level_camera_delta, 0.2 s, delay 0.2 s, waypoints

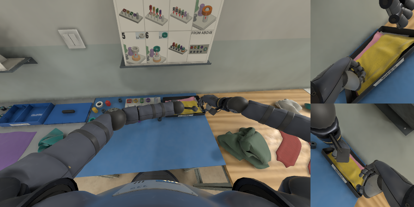R 294 534 384, -3 99 13, -38 -13 92, 23, tips 15 28 124, 21 65 125, 4 65 125, -12 65 121, -28 68 109. L 145 636 426, 2 100 2, -10 2 -99, 0, tips 17 -49 118, 21 -58 123, 4 -62 123, -12 -63 122, -27 -64 109. Base. Head 0 52. Camera 657, 0 79 62, 100 0 0

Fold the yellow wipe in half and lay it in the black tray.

R499500501501500500500t500499500i500500500m500500500r500500500l500500500 L500501500500500500520t498519507i499491503m500498502r500498500l500498500 B500500500 E500500
